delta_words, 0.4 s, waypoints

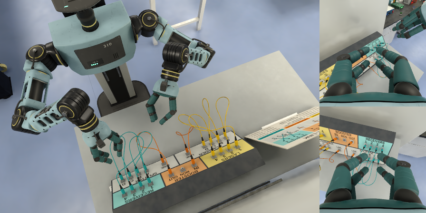R -180 728 141, 34 81 -47, -81 -1 -59, 20, tips 19 -18 131, 19 18 131, -19 17 131, -19 -18 131. L -23 694 252, -26 50 -83, -95 0 30, 13, tips 19 15 131, 19 -15 131, -19 -15 131, -19 14 131. Base. Camera 1075, -3 92 39, 100 3 0

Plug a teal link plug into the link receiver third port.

R up 36 away 3 ccw 1 open 1t500500500i500499500m500500500r500500500 L right 0 open 1t500500500i500499500m500500500r500501500 B500500500
